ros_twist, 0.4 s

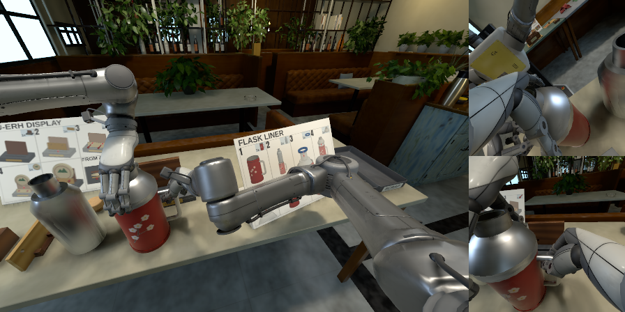R 534 77 143, 7 64 -77, 100 -10 0, 0, tips 19 52 132, 18 61 137, 6 44 130, -11 46 60. L 530 161 199, 0 0 -100, 100 -6 0, 104, tips 7 23 127, 25 -124 127, 6 -126 127, -11 -128 122. Base. Camera 142 -22 519, 81 -21 -55, -25 -97 0

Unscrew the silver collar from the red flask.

right_twist: {linear: {x: 0.000, y: 0.000, z: 0.000}, angular: {x: 0.00, y: 0.00, z: 0.00}}
right_gripper: {position: 0.000}
right_thumb: {thumb_x: 0.000, thumb_y: 0.000, thumb_z: 0.000}
right_index: {index_x: 0.000, index_y: 0.000, index_z: 0.000}
right_middle: {middle_x: 0.000, middle_y: 0.000, middle_z: 0.000}
right_ring: {ring_x: 0.000, ring_y: 0.000, ring_z: 0.000}
left_twist: {linear: {x: -0.001, y: 0.000, z: -0.004}, angular: {x: 0.00, y: 0.00, z: 0.00}}
left_gripper: {position: 0.104}
left_thumb: {thumb_x: 0.001, thumb_y: -0.013, thumb_z: 0.004}
left_index: {index_x: 0.001, index_y: 0.008, index_z: 0.005}
left_middle: {middle_x: 0.000, middle_y: 0.010, middle_z: 0.005}
left_ring: {ring_x: 0.000, ring_y: 0.010, ring_z: 0.007}
cmd_vel: {linear: {x: 0.000, y: 0.000}, angular: {z: 0.000}}
